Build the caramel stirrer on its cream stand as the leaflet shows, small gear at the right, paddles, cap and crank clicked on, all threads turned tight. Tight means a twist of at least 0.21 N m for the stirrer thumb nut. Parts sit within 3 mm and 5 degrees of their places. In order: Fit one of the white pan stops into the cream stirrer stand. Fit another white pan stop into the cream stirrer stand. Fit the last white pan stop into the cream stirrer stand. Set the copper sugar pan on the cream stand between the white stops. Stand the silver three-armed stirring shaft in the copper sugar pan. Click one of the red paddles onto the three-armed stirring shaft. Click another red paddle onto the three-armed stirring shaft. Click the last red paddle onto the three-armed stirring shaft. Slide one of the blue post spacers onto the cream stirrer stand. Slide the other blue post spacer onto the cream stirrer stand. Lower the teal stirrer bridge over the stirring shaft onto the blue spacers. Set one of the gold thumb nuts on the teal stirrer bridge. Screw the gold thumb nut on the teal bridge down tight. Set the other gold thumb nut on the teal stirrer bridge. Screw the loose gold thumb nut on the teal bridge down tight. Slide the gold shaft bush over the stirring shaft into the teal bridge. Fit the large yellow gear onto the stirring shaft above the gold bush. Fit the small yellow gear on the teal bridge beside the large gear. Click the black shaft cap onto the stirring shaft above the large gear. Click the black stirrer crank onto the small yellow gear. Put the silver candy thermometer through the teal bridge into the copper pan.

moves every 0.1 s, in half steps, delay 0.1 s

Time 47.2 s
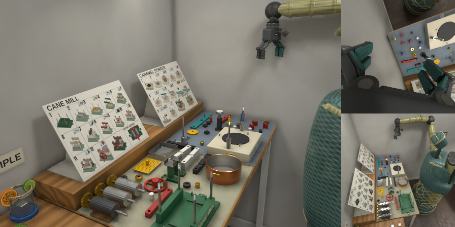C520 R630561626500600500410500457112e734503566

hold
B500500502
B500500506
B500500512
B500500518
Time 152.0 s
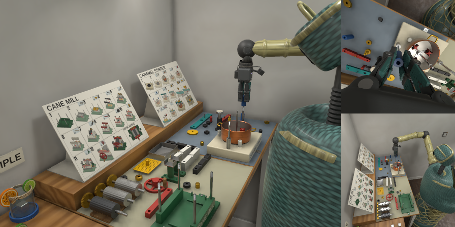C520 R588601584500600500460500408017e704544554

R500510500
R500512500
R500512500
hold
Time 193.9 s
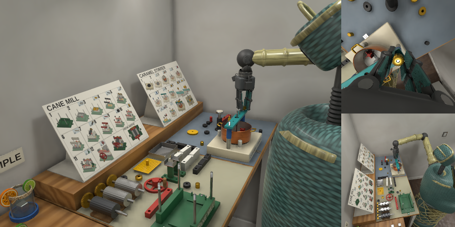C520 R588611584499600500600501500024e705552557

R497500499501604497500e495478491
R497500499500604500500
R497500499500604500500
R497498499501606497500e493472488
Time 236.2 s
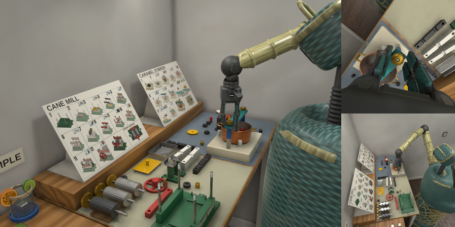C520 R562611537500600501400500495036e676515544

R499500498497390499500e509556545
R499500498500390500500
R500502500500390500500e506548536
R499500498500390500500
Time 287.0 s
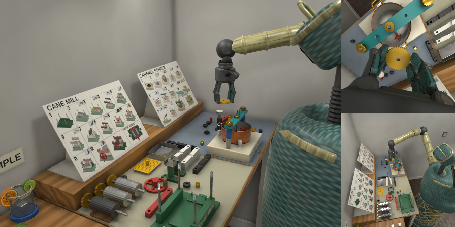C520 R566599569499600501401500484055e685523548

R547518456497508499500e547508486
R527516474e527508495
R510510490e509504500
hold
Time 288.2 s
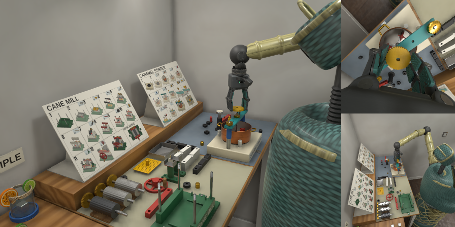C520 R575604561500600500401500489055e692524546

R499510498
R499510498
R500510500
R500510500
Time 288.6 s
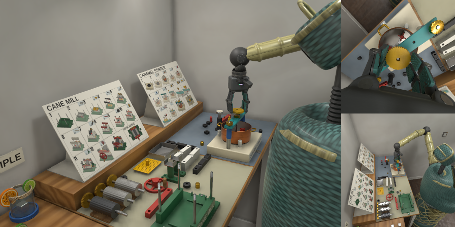C520 R575607560500600500401500489055e692525546

R500512500
R499512498e498506505
R499510498e498508505
R500510500e497506504
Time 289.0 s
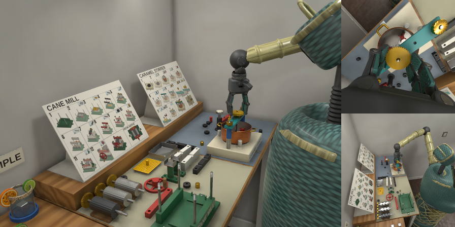C520 R575609560500600500401500489055e692525547

R500510500e497502504
Re498500501
hold
hold
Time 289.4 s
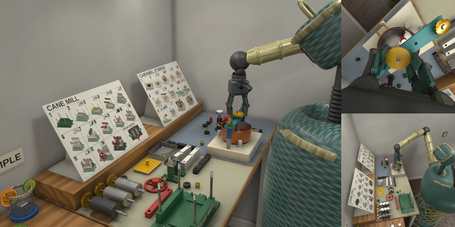C520 R575610561500600500401500489055e692526548

hold
R500500500
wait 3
R499500498500500500512
hold
hold
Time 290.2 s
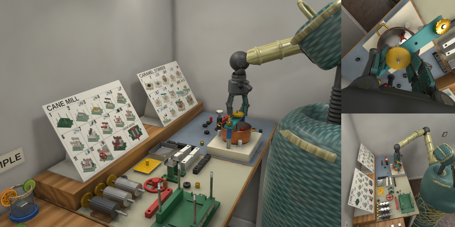C520 R575610561500600500401500489065e692526547

hold
R500498500
R498484501
R499470503502500499465
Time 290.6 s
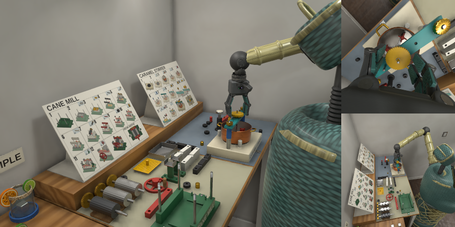C520 R575609561500600499401500489067e692526547

R501464518
R502466538500500500500
R506476565e503514510
R506486587e498520517
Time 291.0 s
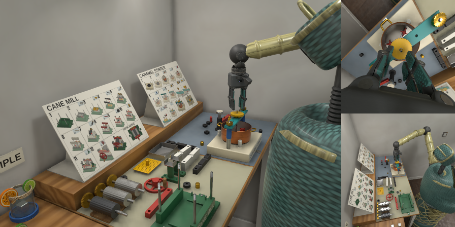C520 R576602569500600500401500489032e692526547

R508494598e493518520
R508498598e488518520
R508498598e485518519
R507502601e481516519
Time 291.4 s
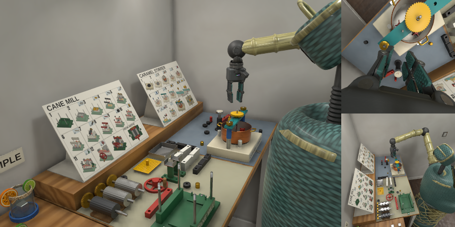C520 R578601590500600499401500489032e690530551

R507506596e479516520
R507510589e479516520
R507518580e479518520
R505526572e479520520
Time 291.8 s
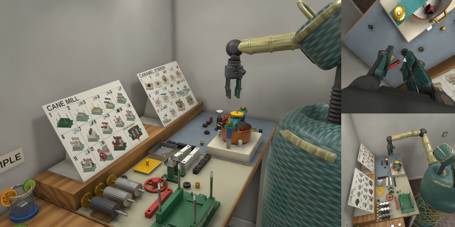C520 R580603610500600499401500489032e686534556

R502540563e480522522
R502548554e482522521
R503558544e486524521
R503566535e488528520
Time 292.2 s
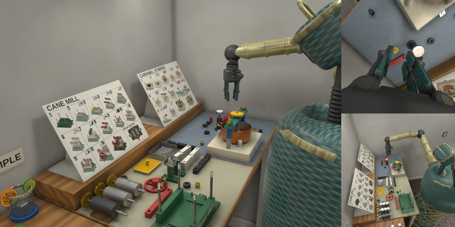C520 R580614623500600499401500489032e682539561

R501574527e490530519
R501576518e492530518
R500566509e497524515
R499550503e497518511
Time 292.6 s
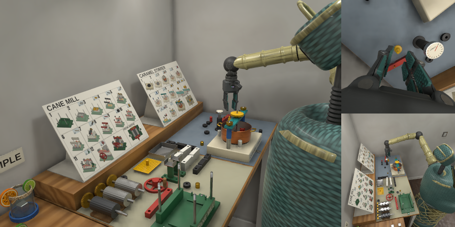C520 R581628627500600499401500489032e680544564

R500528500
hold
hold
hold
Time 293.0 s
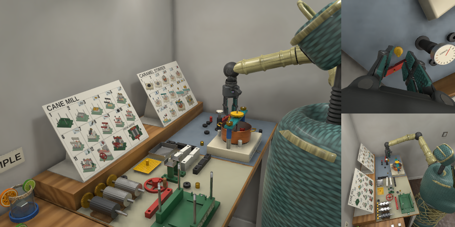C520 R581633628500600500401500489032e679546565

R497514499
R497528499
R499540498
R500542500
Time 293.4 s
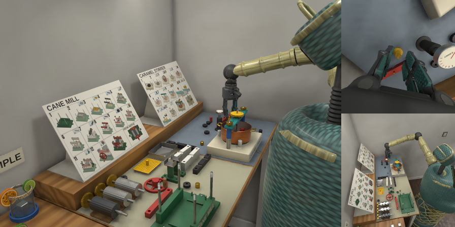C520 R581637628500600500401500489032e679547566

R498536501e499518510
R497528499
R499514498
hold
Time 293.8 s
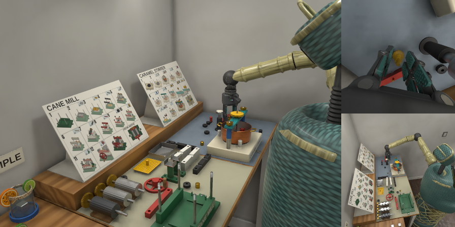C520 R580645628500600499401500489032e678550568

hold
R500500500502500499468
R500500500
R499498498500500500500
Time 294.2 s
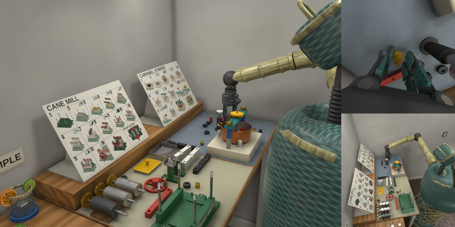C520 R581645628500600500401500489012e678550568

hold
hold
hold
R500488500
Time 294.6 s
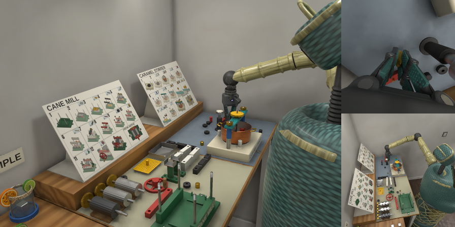C520 R581645628500600500401500489010e678550568

R499468498
R498444496
R498422496e509476486
R498410492e511474483
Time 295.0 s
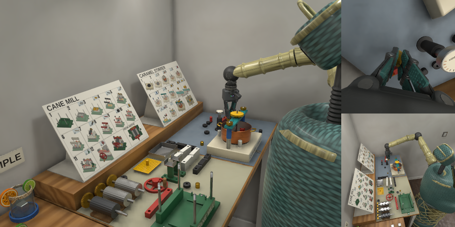C520 R581636628500600500401500489010e678547566

R500404487e509468479
R500404479e508466477
R497408474e509466479
R499418469e511468478
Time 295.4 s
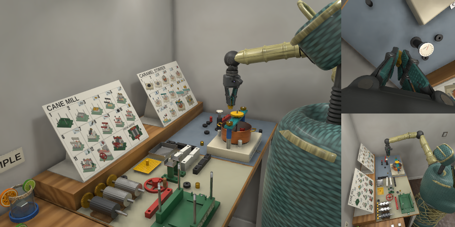C520 R581613624500600500401500489010e682539561

R499428464e513470477
R500438457e514476479
R498446451
R499456444
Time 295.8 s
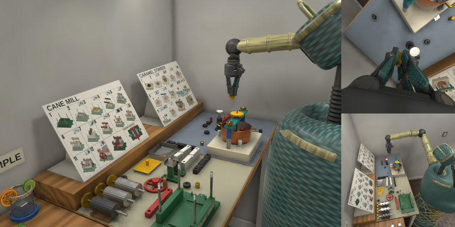C520 R581600614500600501401500489010e685533556

R500466436
R499478428
R498488421e526490481
R498494412e529494482
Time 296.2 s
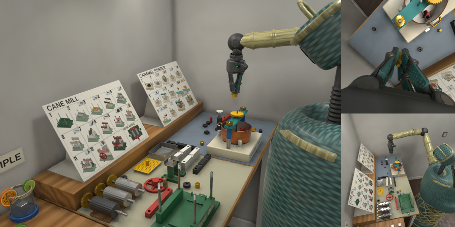C520 R581594599500600501401500489010e690529551

R501500404e528492480
R501504402e525490480
R499506405e520492482
R498512421
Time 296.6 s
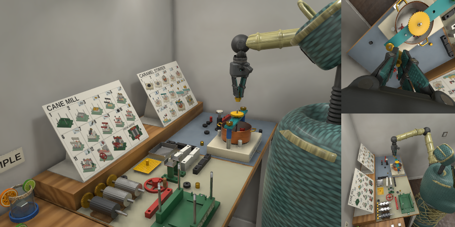C520 R581595578500600501401500489010e696527546

R499518444
R500516466
hold
R499502498498500501500
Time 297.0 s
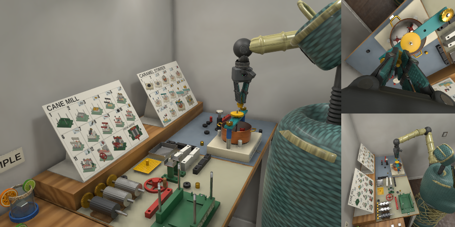C520 R581598570500600501401500489010e697526545

hold
hold
R499500498
R499506498
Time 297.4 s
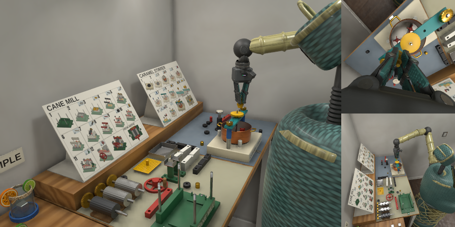C520 R581598570500600500401500489010e697526545

R498510501
R498512501
R499510498
R499510498
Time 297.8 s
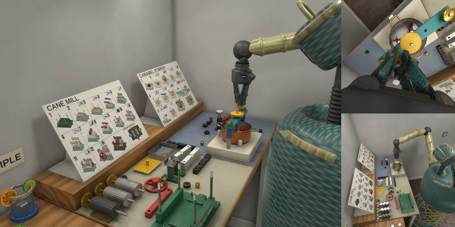C520 R581601570500600500401500489010e697527545

R499510498
R500512500
R500512500
R500510500e500510509
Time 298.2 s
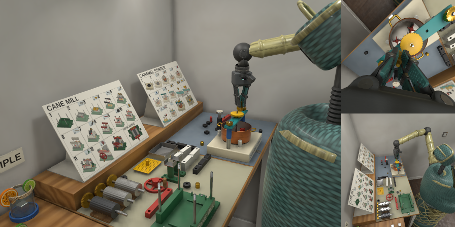C520 R581603570500600500401500489010e697527546

R500510500
R500510500
R500510500
R497512499
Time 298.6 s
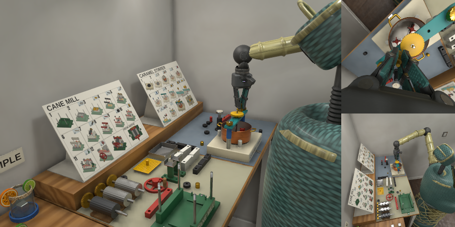C520 R581605570500600500401500489010e697529547

R498512501
R500510500
R500506500
hold
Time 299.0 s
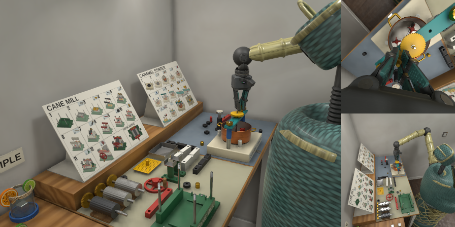C520 R581607570500600500401500489010e697529547

hold
R500500500
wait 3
R498500501500500500516
hold
hold
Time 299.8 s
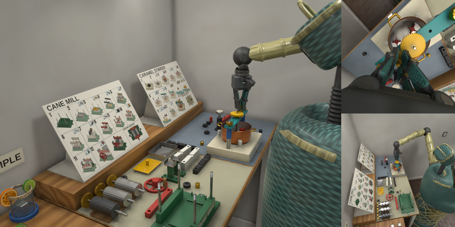C520 R581607570500600500401500489011e697529547

hold
R499494498
R499478498
R499458498
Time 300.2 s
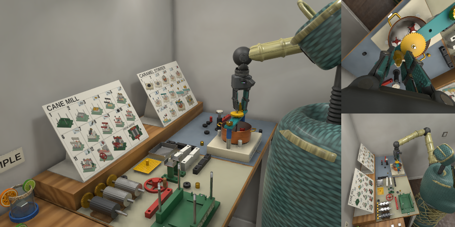C520 R581606570500600500401500489026e697528547

R499442498e502486487
R503440501500500500508e505488488
R511456508e510496490
R523474522e519506494
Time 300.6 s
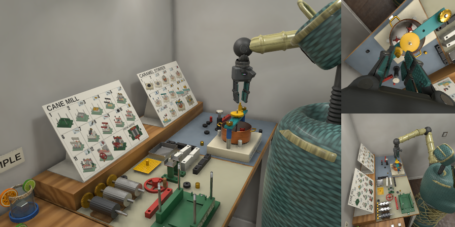C520 R581594571500600500401500489034e698526544

R543488538e533520498
R562496551e545532499
R574500560e554540498
R574502560e551540497
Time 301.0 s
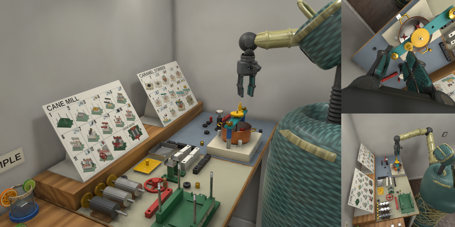C520 R590592578500600500401500489034e705530544

R565508553e543538500
R554516546e534534500
R547528541e529532503
R542540536e525534505
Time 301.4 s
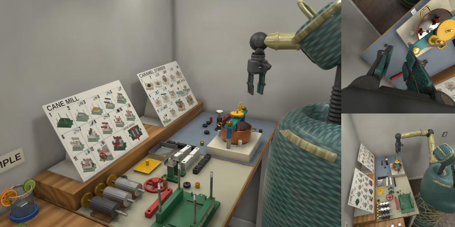C520 R604594590499600500401499489034e715539543

R537554530e523536506
R532568526e521540509
R525578521e519540510
R520588516e515538510
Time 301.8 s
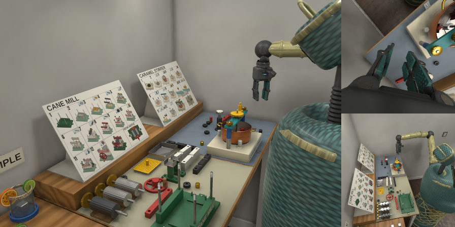C520 R613605597499600500401499489034e721547544

R516598512e511540512
R512602509e508540514
R507600505e504536516
R505592502e500528513
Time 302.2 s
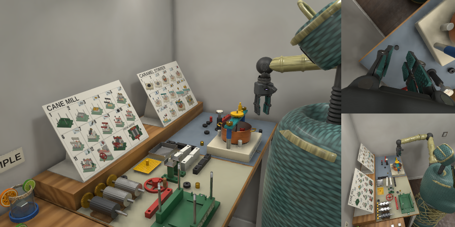C520 R617629601500600500401500489034e723557548

R502572499e497518511
R499548498e498516508
R499522498e500510504
Re501506502
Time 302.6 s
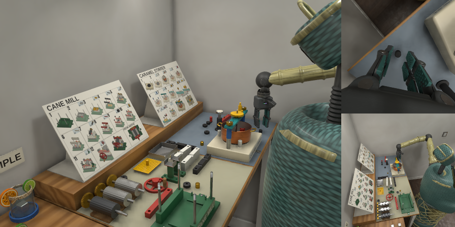C520 R617643601500600500401500489034e723561550

hold
hold
hold
R500514500
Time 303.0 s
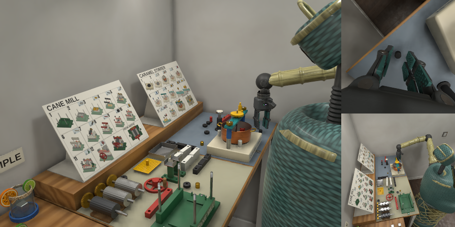C520 R617643601500600500401500489034e723561550

R500528500
R500532500
R498526501
R499514498
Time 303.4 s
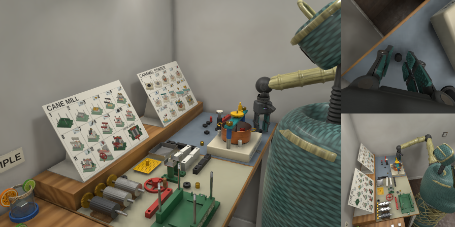C520 R617650601500600500401500489034e722562551

R499504498
hold
R500498500500500500466
hold
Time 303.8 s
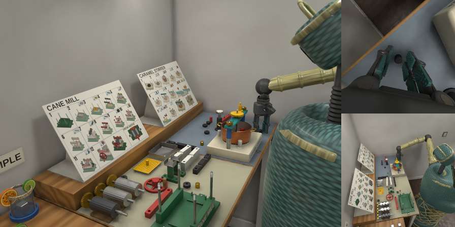C520 R617650601499600500401499489030e722562551

hold
hold
R497496499
R497478499
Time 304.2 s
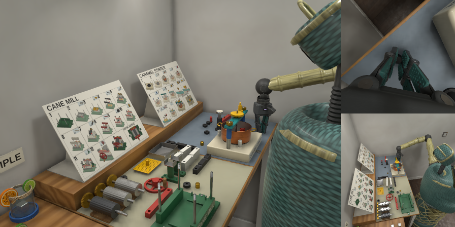C520 R617650601499600500401499489013e722562551

R499454498e505492493
R498428496502504499500e505484488
R495408496500506500500e503474485
R493398495499506498500e499468485
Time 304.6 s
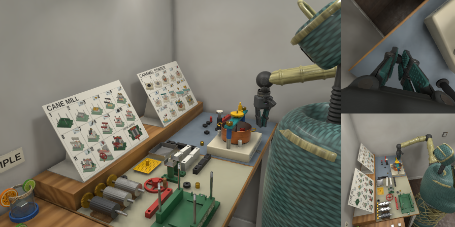C520 R617636601499600500400499491013e724558548

R492394493499508498500e495464487
R488392491499508498500e492460486
R486394487500508500500
R482402483500506500500
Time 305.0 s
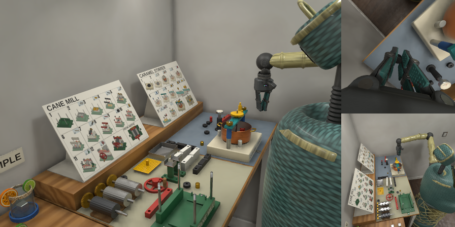C520 R615613599500600500400500497013e722550545

R477406478499506498500e480454488
R472416474499506498500
R469424471500506500500
R467436468500506500500
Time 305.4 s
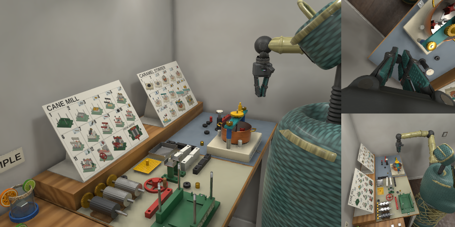C520 R610596595500600500400500501013e719543543

R462446464500506500500e476464493
R458460459e475470495
R454472457498504501500e472468495
R448482451498506501500e468466495
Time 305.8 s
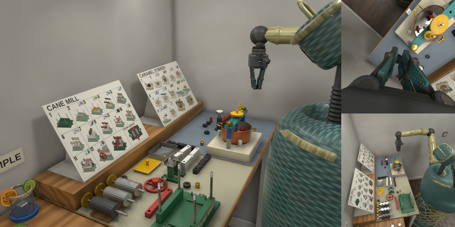C520 R601585585500600500400500505013e712532541

R442492443500506500500e463464495
R433502434500506500500e457462496
R429512432500506500500e452462499
R434524436498508501500e453468501
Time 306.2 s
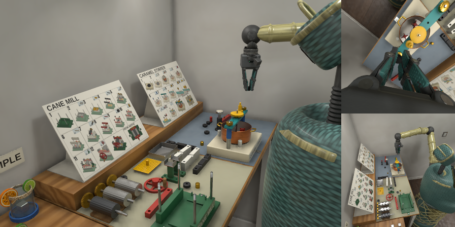C520 R589585573501600500400501509013e705526540

R443534445499506503500e456478503
R457544458499506503500e465488507
R467552468e472496511
R481556481498502501500e480502513
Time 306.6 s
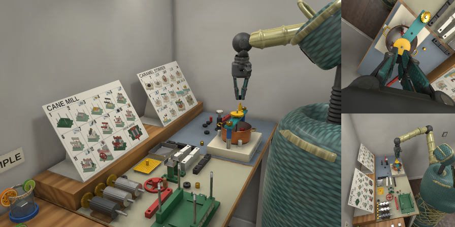C520 R576594562500600500401500514013e693520541

R491550491500502500500e489508513
R497528495
R499508498
hold
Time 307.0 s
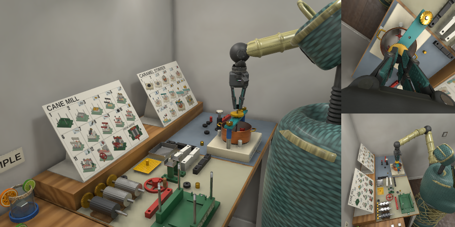C520 R575601561500600500401500515013e691521543

hold
R500504500
R500510500
R499514498
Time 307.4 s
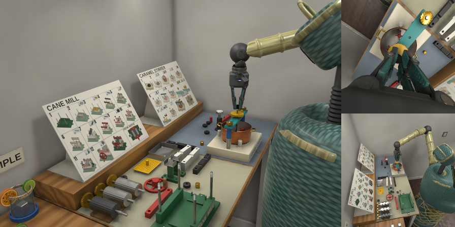C520 R575602561500600500401500515013e691521543

R499516498
R500518500
R500518500
R500520500
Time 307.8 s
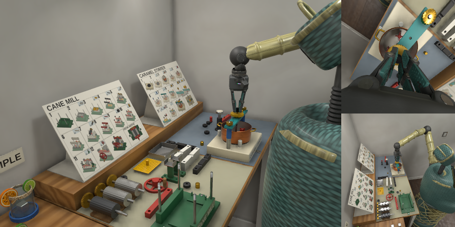C520 R575606561500600500401500515013e691521544

R500522500
R500530500e498512513
R500538500
R500538500
